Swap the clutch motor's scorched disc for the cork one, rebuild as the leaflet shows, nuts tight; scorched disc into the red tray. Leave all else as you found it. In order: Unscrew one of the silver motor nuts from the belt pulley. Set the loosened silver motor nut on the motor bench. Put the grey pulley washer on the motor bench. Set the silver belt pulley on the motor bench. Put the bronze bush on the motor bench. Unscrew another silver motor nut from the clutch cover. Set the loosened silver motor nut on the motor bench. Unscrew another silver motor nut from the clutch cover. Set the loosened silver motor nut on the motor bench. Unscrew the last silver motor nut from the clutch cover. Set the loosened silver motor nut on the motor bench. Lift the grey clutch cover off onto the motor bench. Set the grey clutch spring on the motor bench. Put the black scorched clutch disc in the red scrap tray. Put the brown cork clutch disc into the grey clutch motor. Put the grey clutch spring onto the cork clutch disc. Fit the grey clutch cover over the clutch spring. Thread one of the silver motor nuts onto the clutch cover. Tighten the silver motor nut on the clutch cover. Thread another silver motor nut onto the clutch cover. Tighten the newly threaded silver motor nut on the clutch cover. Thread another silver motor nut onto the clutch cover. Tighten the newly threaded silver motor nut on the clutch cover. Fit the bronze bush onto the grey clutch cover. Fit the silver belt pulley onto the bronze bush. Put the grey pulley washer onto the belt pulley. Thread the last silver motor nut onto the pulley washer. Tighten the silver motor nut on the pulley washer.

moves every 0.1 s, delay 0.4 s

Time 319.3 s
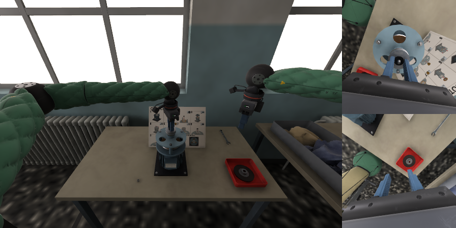C531 R579587370500600500565500576047e676533288 L498609393500600500467500594025e377546352 E500530

L498499499
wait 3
L499499498500500500513
hold
L499499499
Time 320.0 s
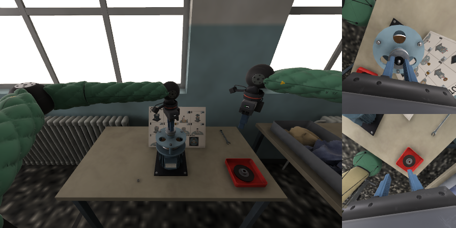C531 R579587370500600500565500576047e676533288 L497609393501600500467500594025e377546352 E500530

hold
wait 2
L499491498
L498478498
L490475493500500500488e497489497
